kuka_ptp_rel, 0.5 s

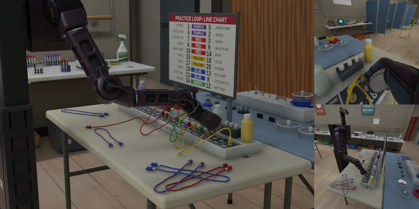R joints 12 26 4 71 19 -39 66, 555 -378 76, 51 38 -77, 50 -86 -10, 1, tips 10 30 105, 15 48 106, 5 38 53, -8 36 47, -18 35 43. Torso joints 746. Base. Camera -391 -1607 526, 48 85 -22, 87 -49 0

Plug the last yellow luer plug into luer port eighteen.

PTP_REL {A1 0.15, A2 -0.14, A3 -0.15, A4 -1.02, A5 0.31, A6 0.87, A7 -0.38}
GRIP(0.0)
